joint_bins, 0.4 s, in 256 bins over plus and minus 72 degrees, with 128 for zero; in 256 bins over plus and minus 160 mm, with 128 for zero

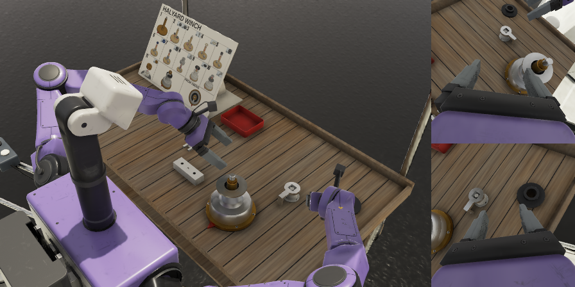R joints 128 46 42 101 112 28 -15, 623 -168 87, 52 47 -72, 68 -74 0, 68. L joints 134 62 52 125 92 40 -3, 502 114 147, 46 -57 -68, -78 -63 0, 94. Torso joints 680. Base. Camera -183 -618 1070, 50 56 -66, 75 -66 1

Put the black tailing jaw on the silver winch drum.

113 112 131 99 132 124 137 184 118 124 128 117 134 122 118 255 128 128 128 128
